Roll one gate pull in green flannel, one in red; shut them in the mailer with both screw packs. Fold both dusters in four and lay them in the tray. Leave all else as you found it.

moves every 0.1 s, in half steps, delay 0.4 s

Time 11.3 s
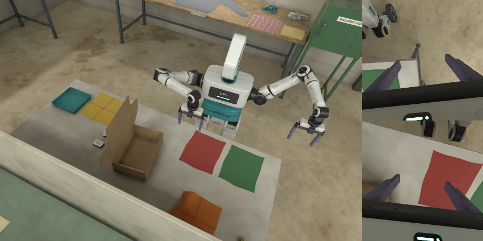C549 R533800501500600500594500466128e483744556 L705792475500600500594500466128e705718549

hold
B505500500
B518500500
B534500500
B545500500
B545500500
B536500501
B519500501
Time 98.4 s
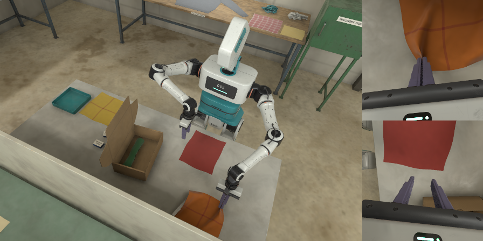C549 R526797480500600500457500410048e478723537 L579830382487595473410500543003e642752448

L538500521e544488509
L538500521
L537500522
L538500524
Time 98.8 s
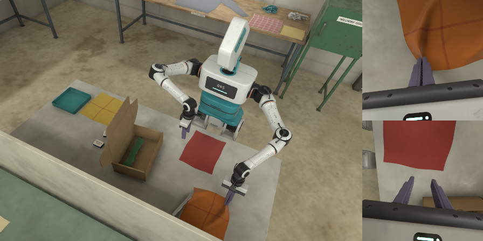C549 R526797480500600500457500410048e478723537 L588829387487596473410500543003e656750450

L540500523
L540500523
L540500523
L540500523
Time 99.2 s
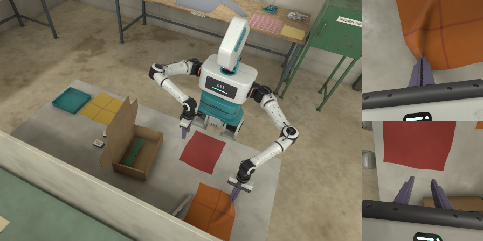C549 R526797480500600500457500410048e478723537 L597829392487596473410500543003e665748452

L540500523
L538502521
L538502521
L540500523
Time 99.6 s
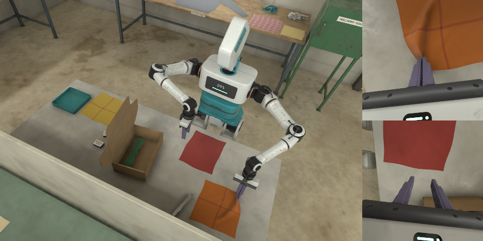C549 R526797480500600500457500410048e478722537 L605829397487596473410500543003e675748456

L538500524
L538500524
L538500521
L538500521
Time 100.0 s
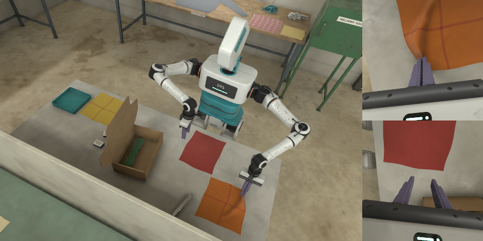C549 R526797480500600500457500410048e478722537 L613829401487596473410500543003e681747459

L537500522
L537502522
L537506522
L534508519
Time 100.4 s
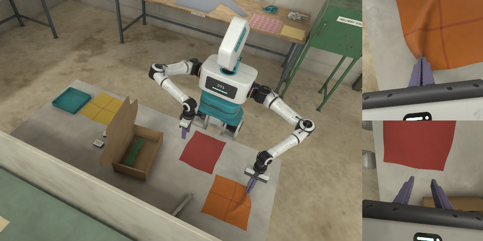C549 R526797480500600500457500410048e478722537 L622829407487596473410500543003e691747466

L530510517
L524510515
L518508511
L509504506
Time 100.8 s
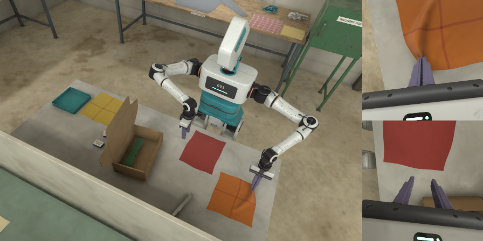C549 R526797480500600500457500410048e478722537 L630830411487596473410500543003e697746473

hold
hold
L500502500500500500540
L500502500500500500540
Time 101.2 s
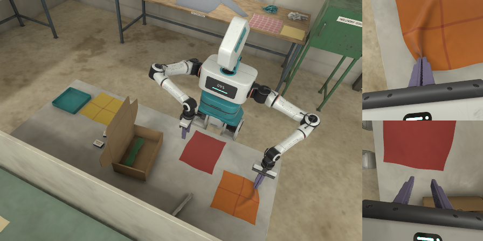C549 R526797480500600500457500410048e478722537 L634832414487596474410500543003e700746476

L500502500500500500540
L500502500500500500530
hold
hold
hold
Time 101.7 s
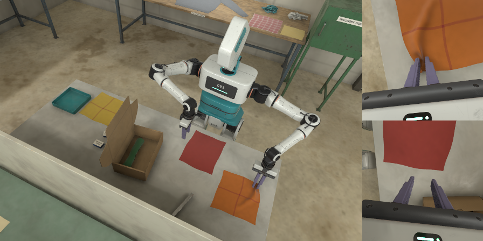C549 R526797480500600500457500410048e478722537 L634832414487596474410500543025e700746476

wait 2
L499488498500500500516
L498472497
L492456496
L489448496
L481454492497502502500
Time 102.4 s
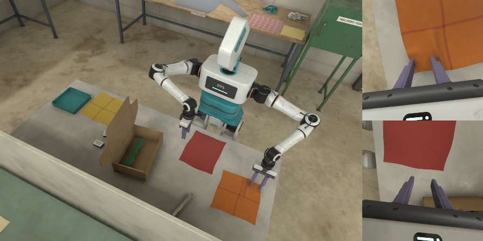C549 R526797480500600500457500410048e478722537 L634832414488596474410500543044e700746476

L470462487494504505500
L459470486492504503500
L450472483491504504500
L438474481491504504500
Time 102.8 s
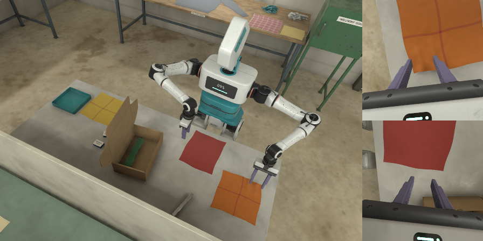C549 R526797480500600500457500410048e478722537 L632822413487595473410500543060e700745476

Re500502500 L432474479491504504500e467492467
L426478478491504504500
L420480478491504504500
L417482477490504507500
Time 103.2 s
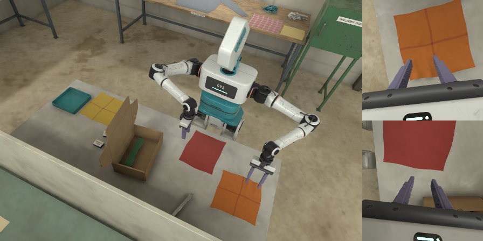C549 R526797480500600500457500410048e478722537 L621815409483593467411500546060e696745471

L416484478490504507500
L417488480491504504500
L417490480491504504500
L422492479489504506500e448498471
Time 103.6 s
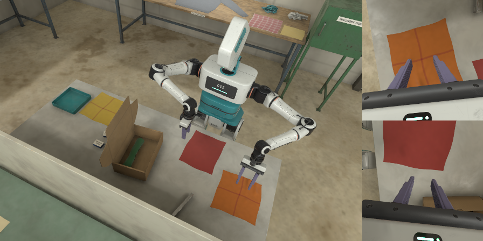C549 R526797480500600500457500410048e478723537 L606811405479590462413500549060e689744465

L427496483489506506500e450498477
L428498484492506506500e453500481
L429500486492506506500
L429502486492508506500
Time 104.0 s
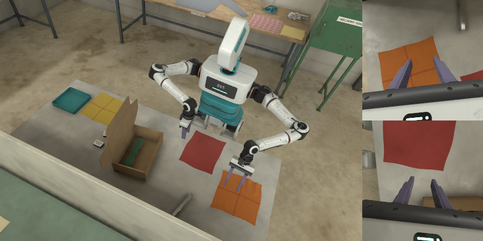C549 R526797480500600500457500410048e478723537 L586808400474586456414500552060e674744455

L430504488492508506500
L430506488492506506500
L429508486490506507500
L430512488490508507500
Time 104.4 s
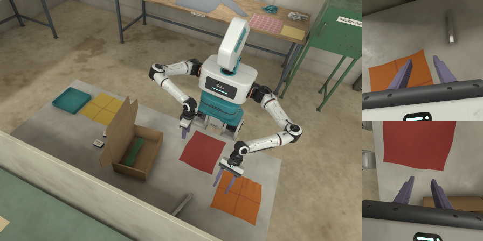C549 R526797480500600500457500410048e478723537 L572808397469583453417500555060e665744452

L429514489492508506500
L429516489492506506500
L430518490492506506500
L433520491492506506500e451516502
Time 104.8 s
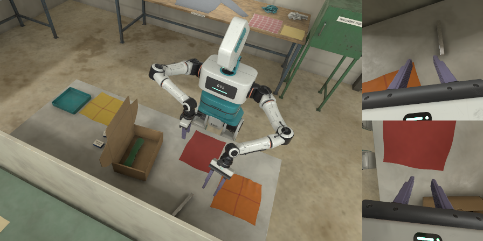C549 R526797480500600500457500410048e478723537 L557810394463578450420500559060e654747449

L438518491492506506500e448512501
L452514493494506505500
L469512496
L486506498
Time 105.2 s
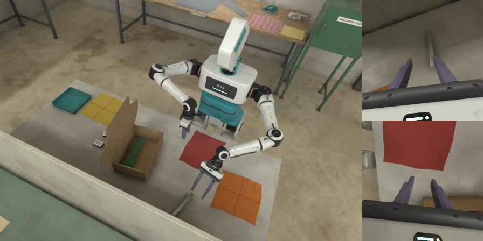C549 R526797480500600500457500410048e478723537 L539814391457573448423500564060e639752448

hold
hold
L500500500
hold
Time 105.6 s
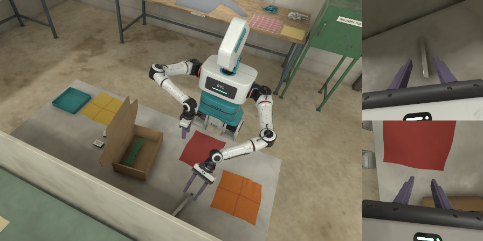C549 R526797480500600500457500410048e478723537 L532817390454571447425500566060e634753449

L496504498
L492508493
L489514488
L488520484
L485524484
L484524482498500501500
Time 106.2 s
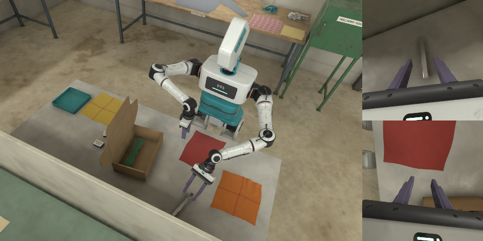C549 R526797480500600500457500410048e478723537 L531817390454571447425500566060e633754449

L482524483
L484524482
L484524482
L485520484
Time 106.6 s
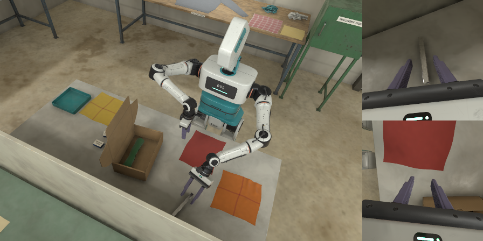C549 R526797480500600500457500410048e478723537 L528822386454571447425500566060e628756450

L489514488
L494510492
L496506495
hold
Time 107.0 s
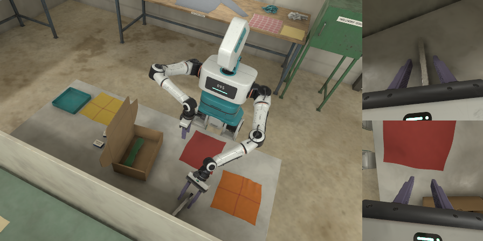C549 R526797480500600500457500410048e478723537 L525827383453571447425500566060e621760452

L500500500
hold
L500500500500500500460
L500500500500500500460
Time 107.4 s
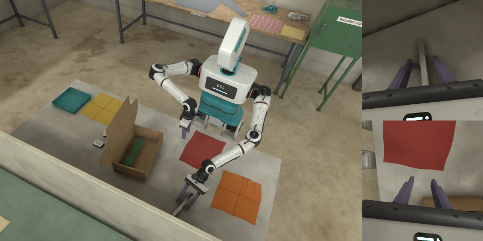C549 R526797480500600500457500410048e478723537 L523829381453571447425500566060e617762453

L500500500500500500460
hold
L500500500500500500460
L500500500500500500473
hold
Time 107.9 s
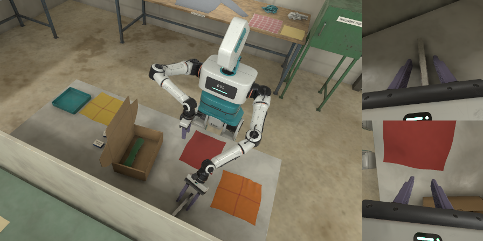C549 R526797480500600500457500410048e478723537 L523829381453571447425500566060e618762453

hold
hold
hold
L504488505
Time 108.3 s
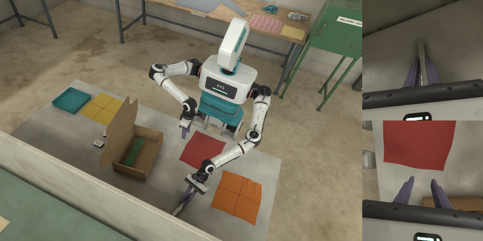C549 R526797480500600500457500410048e478723537 L523829381453571447425500566018e618762453

L506474511
L509454518
L512444526500502500500
L518452534500506500500
L520466540500512500500
L523478547501522502500e562482489
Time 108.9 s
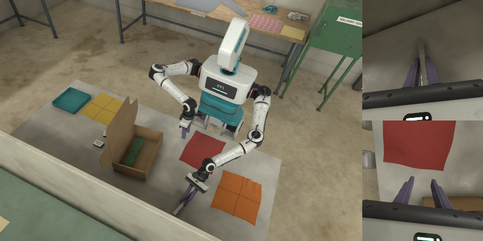C549 R526797480500600500457500410048e478723537 L525825384454571447425500566018e622759452

L525486553501530502500e570482492
L531490557500532500500
L531488561500532500500
L535490566500532500500
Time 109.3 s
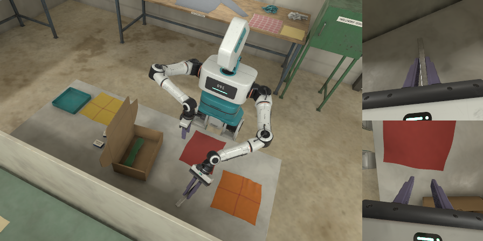C549 R526797480500600500457500410048e478723537 L529817392449571451431500573018e633754449

L535492569500532500500
L534494572500534500500
L534494572501534502500e557484509
L532494571501532502500
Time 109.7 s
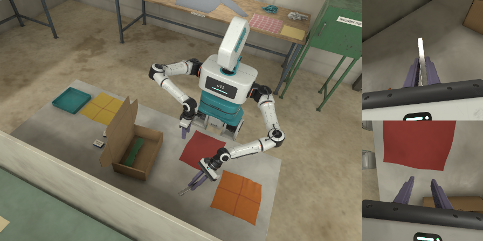C549 R526797480500600500457500410048e478723537 L535815403440571463448500585018e645752448

L529494571500532500500
L526498573500532500500
L521498574500532500500
L517500575501532502500
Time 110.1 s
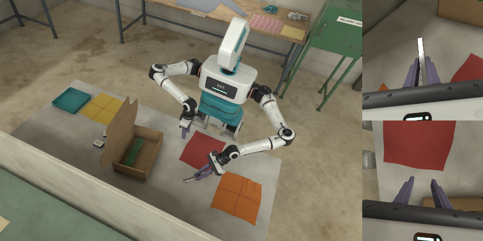C549 R526797480500600500457500410048e478723537 L543814419433571479470500595018e658750450

L515502576501530502500
L514506578500530500500
L510508580500530500500
L510510576500530500500
